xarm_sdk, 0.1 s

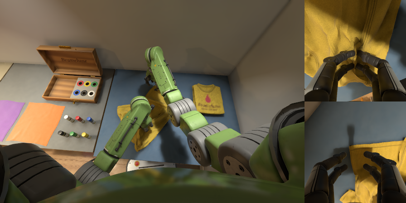R 578 -66 61, 0 -1 -100, -73 -68 1, 42, tips 19 -29 147, 18 29 147, -18 28 147, -18 -28 147. L 324 21 32, 0 0 -100, -73 -68 0, 1, tips 19 10 145, 18 -7 144, -18 -9 144, -18 9 144. Base. Head -6 63. Camera 96 -6 779, 45 -5 -89, -10 -100 0
right.set_servo_cartesian([578.4, -66.2, 60.7, 179.6, -0.3, -47.0])
right.set_gripper_position(280)
right.move_thumb(18.5, -28.9, 146.9)
right.move_index(18.4, 28.7, 146.8)
right.move_middle(-18.4, 28.5, 147.0)
right.move_ring(-18.4, -28.5, 146.9)
left.set_servo_cartesian([324.3, 20.6, 32.3, -180.0, 0.0, -46.8])
left.set_gripper_position(10)
left.move_thumb(18.7, 10.1, 144.8)
left.move_index(18.4, -7.4, 144.1)
left.move_middle(-18.4, -8.7, 144.3)
left.move_ring(-18.4, 8.8, 144.5)
base.move(0.0, 0.0, 0.0)
head.move(-5.7, 63.0)

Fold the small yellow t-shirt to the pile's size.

right.set_servo_cartesian([578.4, -66.1, 60.6, 179.5, -0.3, -47.0])
right.move_thumb(18.5, -28.3, 146.9)
right.move_middle(-18.4, 28.6, 147.0)
right.move_ring(-18.4, -28.2, 146.9)
left.set_servo_cartesian([325.2, 21.2, 30.6, -179.9, 0.0, -46.7])
left.set_gripper_position(135)
left.move_thumb(18.7, 20.4, 146.8)
left.move_index(18.4, -20.7, 147.1)
left.move_middle(-18.4, -20.9, 146.8)
left.move_ring(-18.4, 21.0, 147.0)
base.move(0.1, 0.0, 0.0)
